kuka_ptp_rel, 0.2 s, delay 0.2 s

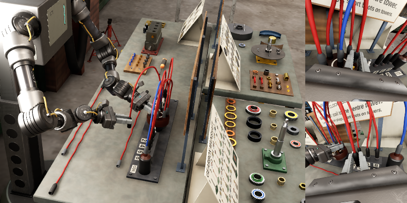R joints 43 48 -107 114 53 -29 43, 516 -191 182, 88 41 -26, 42 -91 0, 17. L joints 34 8 -81 78 40 -33 36, 619 -36 142, 91 -33 -26, -34 -94 0, 15. Torso joints 878. Base. Camera 810 -1589 1219, -11 83 -55, 98 18 7

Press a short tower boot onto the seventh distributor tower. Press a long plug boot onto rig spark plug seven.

R: PTP_REL {A1 0.00, A2 -0.01, A3 0.00, A4 -0.06, A5 -0.03, A6 0.03, A7 0.07}
R: GRIP(0.0)
L: GRIP(0.0)
